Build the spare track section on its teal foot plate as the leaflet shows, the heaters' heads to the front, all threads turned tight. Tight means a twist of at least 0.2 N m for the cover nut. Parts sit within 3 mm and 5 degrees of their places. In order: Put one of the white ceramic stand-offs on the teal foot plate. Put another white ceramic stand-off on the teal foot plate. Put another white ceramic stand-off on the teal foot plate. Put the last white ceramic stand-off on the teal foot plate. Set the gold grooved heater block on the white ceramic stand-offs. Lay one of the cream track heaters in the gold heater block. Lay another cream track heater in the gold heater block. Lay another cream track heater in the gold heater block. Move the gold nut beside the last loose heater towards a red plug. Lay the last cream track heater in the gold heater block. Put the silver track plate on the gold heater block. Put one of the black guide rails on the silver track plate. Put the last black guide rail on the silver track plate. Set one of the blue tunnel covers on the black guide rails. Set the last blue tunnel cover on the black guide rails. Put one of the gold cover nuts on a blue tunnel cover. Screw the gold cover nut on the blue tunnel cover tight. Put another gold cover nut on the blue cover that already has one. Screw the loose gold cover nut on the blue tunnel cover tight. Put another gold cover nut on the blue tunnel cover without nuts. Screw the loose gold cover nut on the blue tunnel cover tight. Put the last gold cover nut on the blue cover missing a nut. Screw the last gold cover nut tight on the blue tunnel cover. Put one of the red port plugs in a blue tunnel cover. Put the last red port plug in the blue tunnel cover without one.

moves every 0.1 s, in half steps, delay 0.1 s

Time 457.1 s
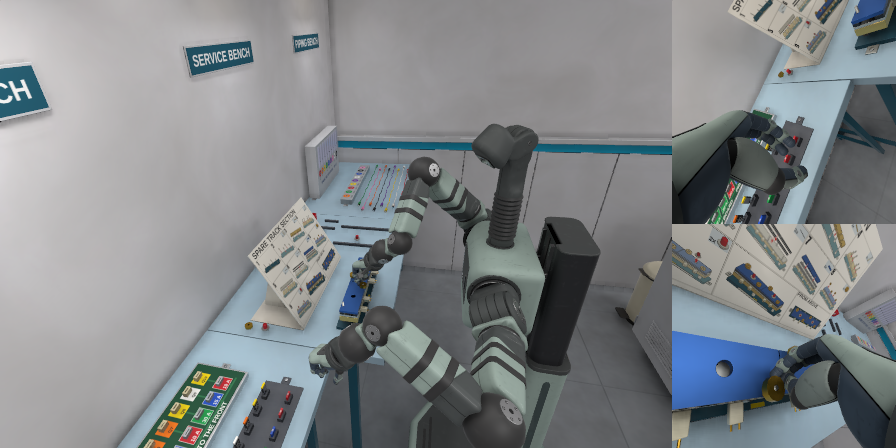C528 R510687492499600501448499585000t503551593i520544603m507547604r492536547e560595499 L486670389499600500575500434024t513479604i519443605m505443605r492466555e554638336

Rt511511494
Rt509502501i497493497m498487493r500500502
Rt507483508i500506500m500503498r500499504
Rt508467511i501516502m500513500r500498507
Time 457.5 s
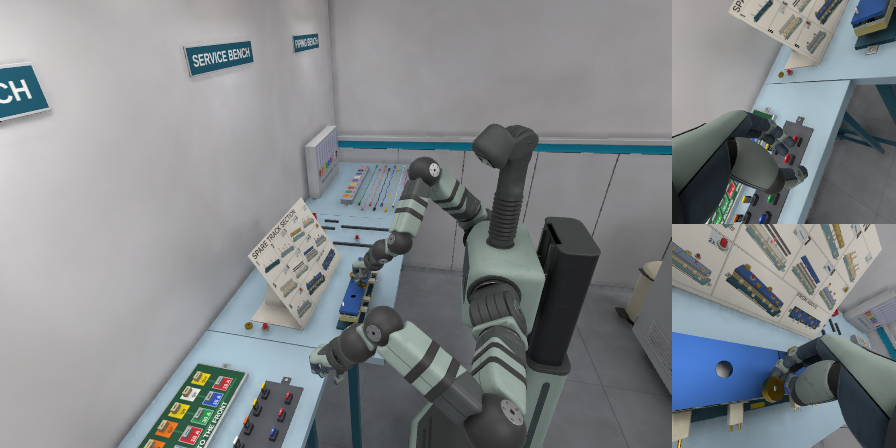C528 R511687492499600501448499585000t504551594i519547604m507549606r492536549e561595499 L486670389499600500575501434024t513479604i519443605m505443605r492466555e554638335

Rt507467510i501516501m498514499r500498506
Rt507464510i501511501m498509500
R503510493497498497500t506462508i500504500r500500502
Rt508462506r500500501
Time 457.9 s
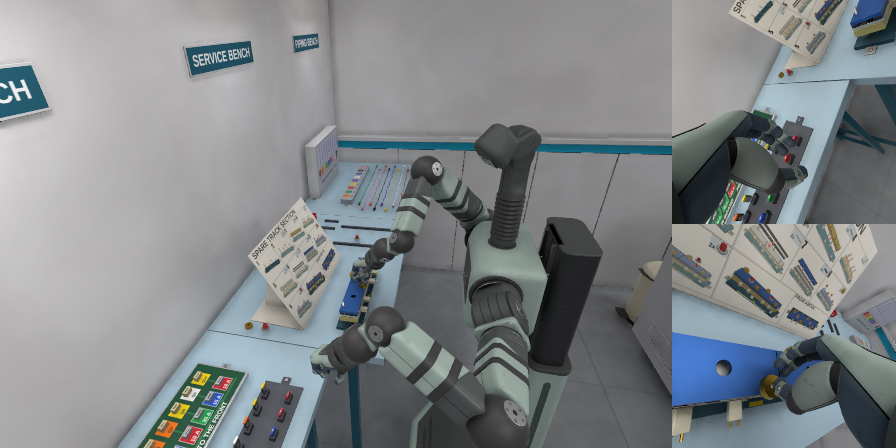C528 R511686492499600501448498585012t509537598i520562605m505562605r492534555e561594499 L487670388499600500575501434024t513479604i519443605m505443605r492466555e554638335

Rt509459505i500499500
R505514487t509457504
R507514486t507458503e489510500
R508506484t507458502
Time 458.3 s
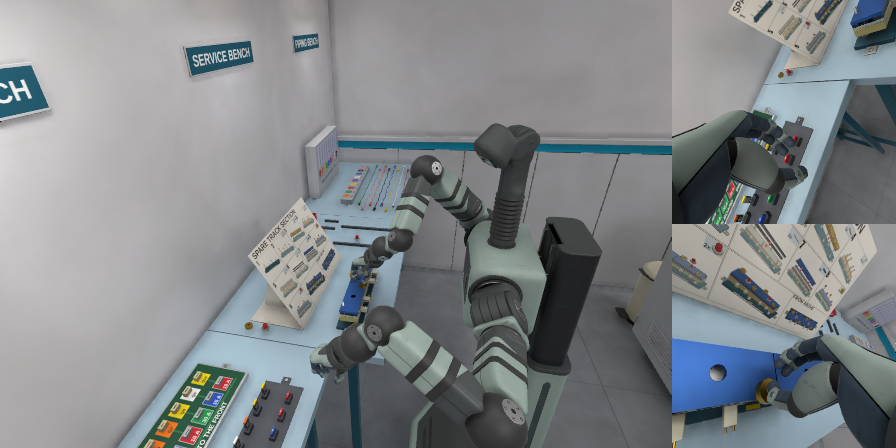C528 R511685492499600500448499585025t515524602i520561605m505562605r492534555e561594500 L487670389499600500575501434024t513479604i519443605m505443605r492466555e554638336

R506496489t506462499
R502476501t499500500
R504470506t495521502
R506480507t495524502
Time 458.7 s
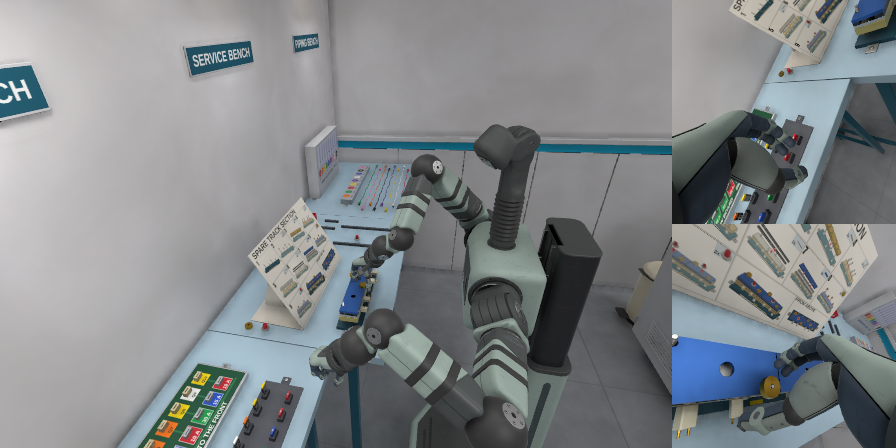C528 R511682490500600500447500585047t517501605i520561605m505562605r492534555e563592500 L486670388499600500575501434024t513479604i519443605m505443605r492466555e554638335

R503492503t495515500
hold
hold
hold
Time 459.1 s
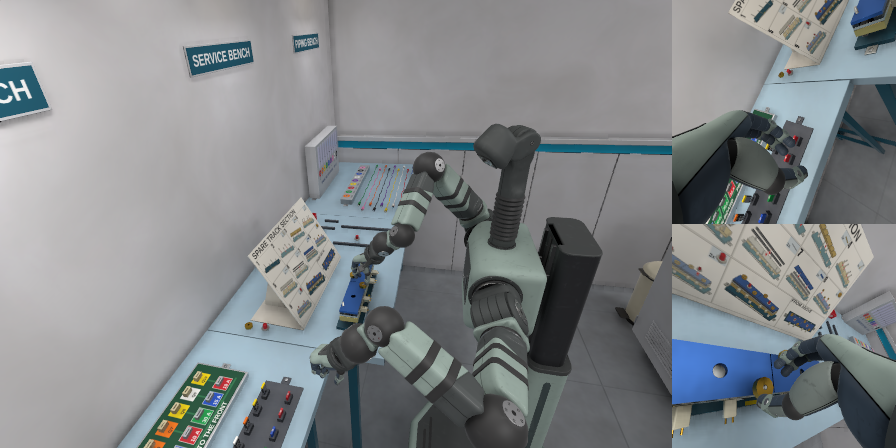C528 R511681490500600500447500585033t513516605i520561605m505562605r492534555e563592500 L486670388499600500575501434024t513479604i519443605m505443605r492466555e554638336

Rt500501500
R505494508500498500500
R508484518500492500500
R514480542500482500500
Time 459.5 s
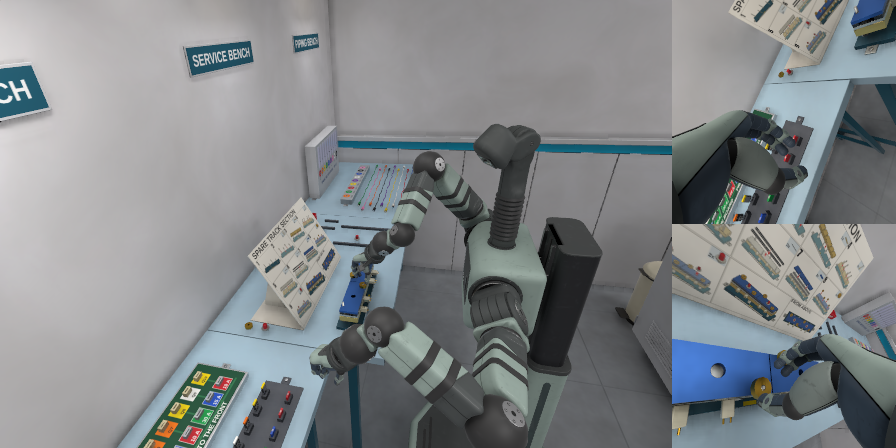C528 R511680491500600500446500584032t513517605i520561605m505562605r492534555e564591501 L486670388499600500575501434024t513479604i519443605m505443605r492466555e554638336

R522482572499470502500
R529486594499460502500
R535488607500454500500
R538490610500452500500e579508649
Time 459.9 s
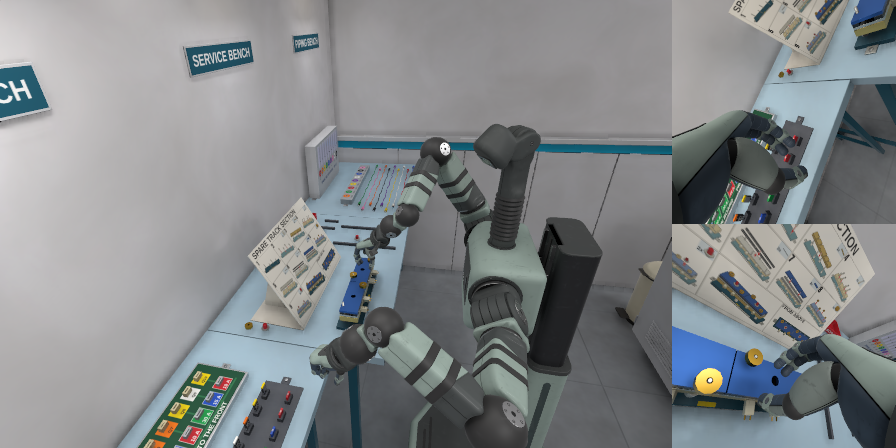C528 R517676511500600500424500564032t513517605i520561605m505562605r492534555e576586526 L486670389499600500575501434024t513479604i519443605m505443605r492466555e554638336

R537490612500452500500e597532658
R536488614502450501500e615558654
R539488613502450501500e628584642
R539490613500452500500
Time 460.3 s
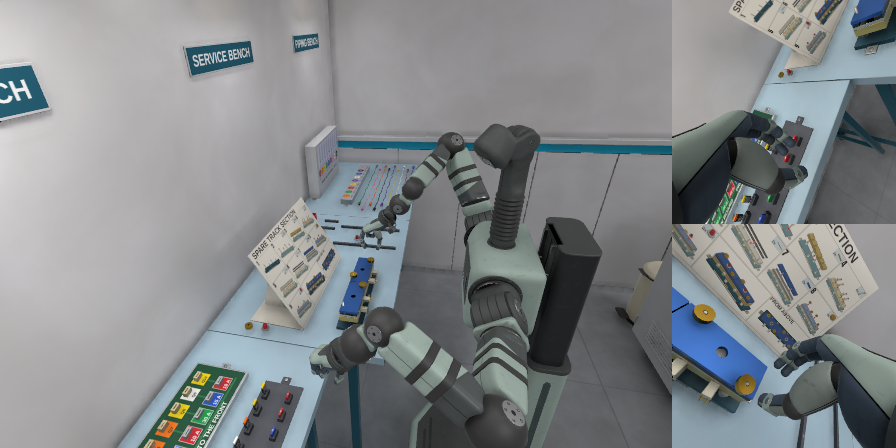C528 R524675532499600500407500536032t513517605i520561605m505562605r492534555e594593552 L486670388499600500575501434024t513479604i519443605m505443605r492466555e554638336

R539490613501450498500e614630596
R537492606501450498500e583644574
R534494598500454500500e552632549
R529494581500462500500e524596526
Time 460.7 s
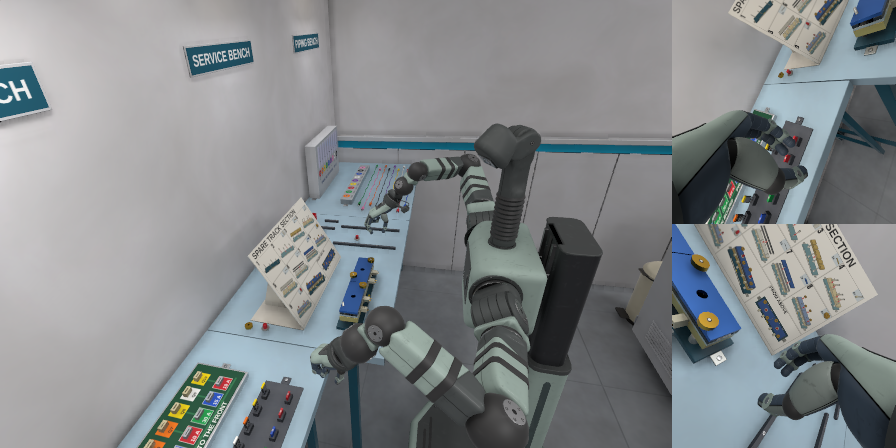C528 R531673555500600498400500500032t513517605i520561605m505562605r492534555e618620574 L487669389499600500575501434024t513479604i519443605m505443605r492466555e554638336

R522496560503472499500e513550511
R515496535503482499500e503518503
R507496515
hold
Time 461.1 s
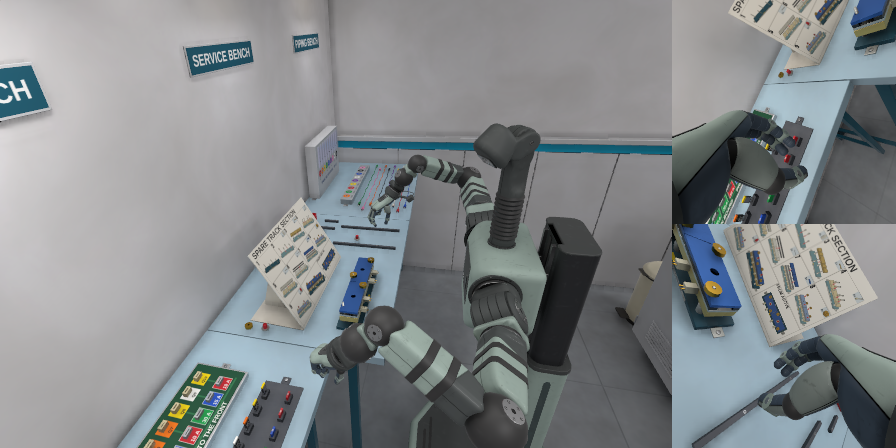C528 R535672567499600499402499482032t513517605i520561605m505562605r492534555e622634578 L486670389499600500575501434024t513479604i519443605m505443605r492466555e554638336

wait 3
R503498499
R501498498
hold
hold
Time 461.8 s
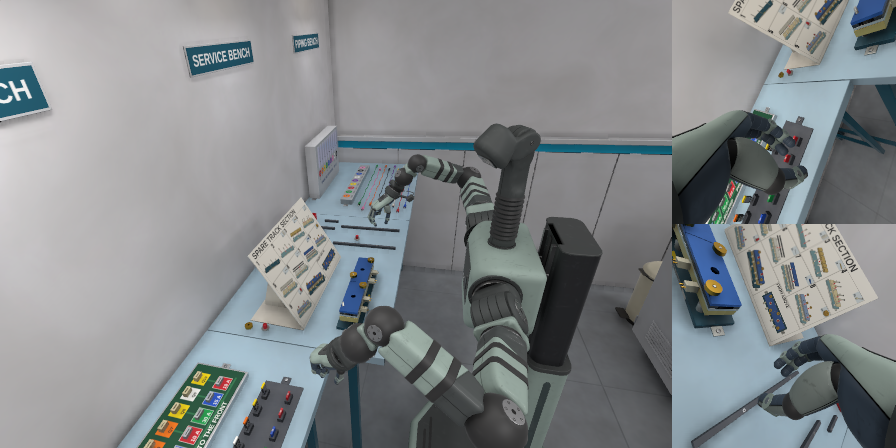C528 R535672567500600499402500482032t513517605i520561605m505562605r492534555e622634578 L486670389499600500575501434024t513479604i519443605m505443605r492466555e554638336

hold
B504500500
B515501501
B528502501
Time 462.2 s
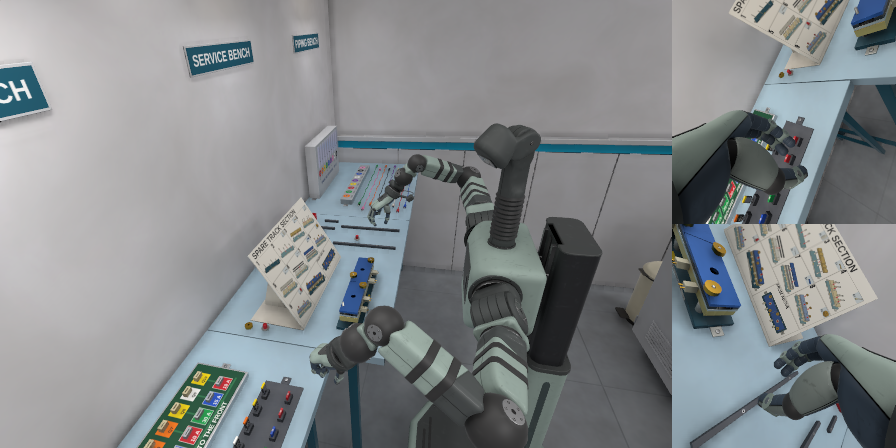C528 R534672567499600499402499482032t513517605i520561605m505562605r492534555e622634578 L486669389499600500575501434024t513479604i519443605m505443605r492466555e554638336

B539503502
B543503502
B540502502
B530501501
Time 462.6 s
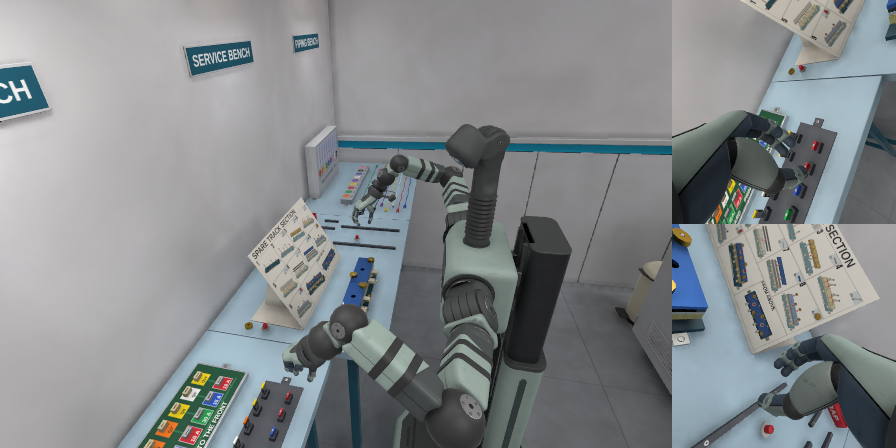C528 R516672570500600499402500481032t513517605i520561605m505562605r492534555e606634581 L468670392499600500576500434024t513479604i519443605m505443605r492466555e539638338

B516501500
hold
hold
hold
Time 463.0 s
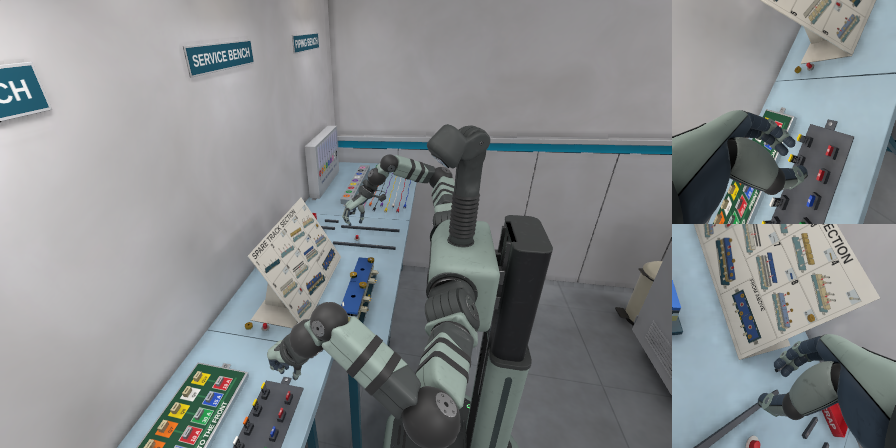C528 R510672571500600499402500481032t513517605i520561605m505562605r492534555e598635583 L463669393499600500576501435024t513479604i519443605m505443605r492466555e531638340

hold
hold
hold
hold
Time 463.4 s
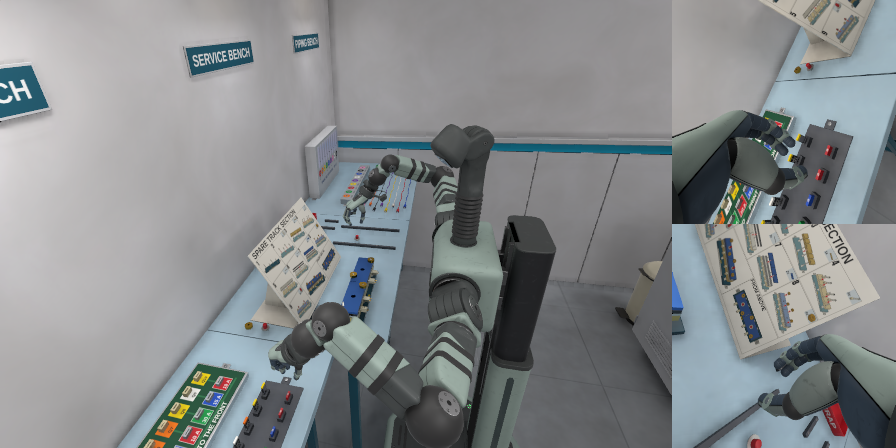C528 R510672571500600499402500481032t513517605i520561605m505562605r492534555e598634582 L463670393499600500576500434024t513479604i519443605m505443605r492466555e531638340

hold
hold
L500496500t500501500i500499500m501498500
L495484507t500504500i500496500m501496500
